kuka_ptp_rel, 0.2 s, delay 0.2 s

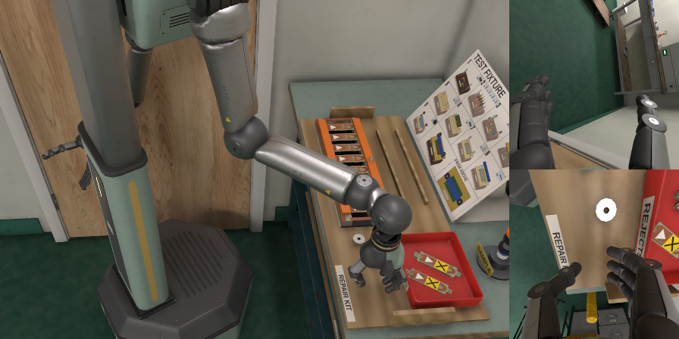R joints 3 6 64 88 20 -92 -57, 245 -636 838, 4 -3 -100, 89 -46 5, 38, tips 0 -29 145, 23 27 147, 0 27 147, -23 27 147. L joints 5 -6 120 33 58 4 -150, -218 253 655, -87 -17 -47, -50 39 77, 126, tips 0 76 145, 23 -74 147, 0 -74 147, -23 -74 147. Torso joints 903. Base. Camera -353 -1021 1845, 39 58 -71, 85 -53 3

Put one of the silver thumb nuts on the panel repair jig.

R: PTP_REL {A1 -0.48, A2 -1.21, A3 -3.09, A4 1.35, A5 1.01, A6 -0.03, A7 2.13}
R: GRIP(38.6)
L: PTP_REL {A1 -0.01, A2 0.04, A3 0.01, A4 -0.07, A5 0.02, A6 0.03, A7 0.00}
